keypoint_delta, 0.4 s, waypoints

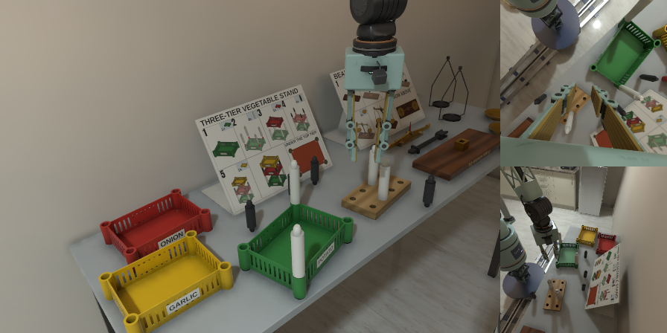R 243 450 853, -2 100 -2, -98 -2 22, 42. Base. Camera 683, -4 48 88, 100 9 0

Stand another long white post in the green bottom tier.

R580542594506498506506500506 B500500500
